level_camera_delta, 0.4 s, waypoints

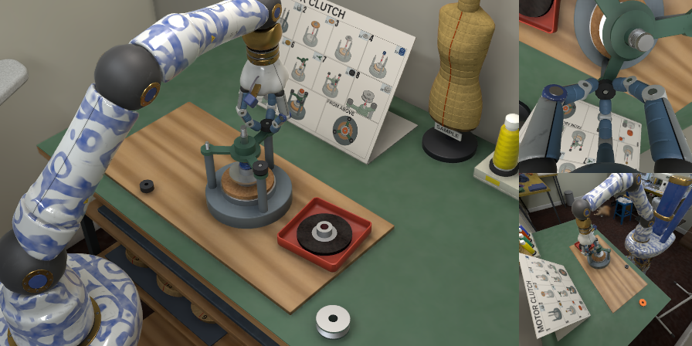R -35 915 1201, 0 100 1, -70 -1 72, 23, tips 0 -19 147, 17 9 147, -17 10 146. Base. Camera 1872, -4 66 75, 100 5 0

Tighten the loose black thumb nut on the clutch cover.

R500500501500591501485t500512495i485492493m512492494 B500500500
